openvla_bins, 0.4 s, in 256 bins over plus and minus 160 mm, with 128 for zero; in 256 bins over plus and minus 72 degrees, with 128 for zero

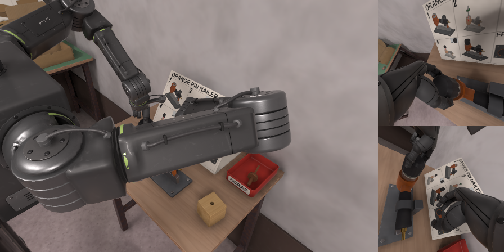R -18 40 870, -1 77 63, -8 -63 77, 31, tips 12 18 104, 20 61 105, 5 61 105, -8 34 55, -18 33 50. L -159 -4 928, 1 90 44, 14 44 -89, 54, tips 13 -7 105, 21 -73 106, 5 -74 105, -8 -36 47, -19 -35 43. Base. Camera 795, 1 -78 -63

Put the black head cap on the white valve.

128 128 128 128 128 128 96 128 128 128 128 128 128 128 128 128 128 128 128 128 128 128 129 132 130 128 123 124 122 128 128 128 128 128 128 128 128 128 128 128 128 128 128 128 128 128 128
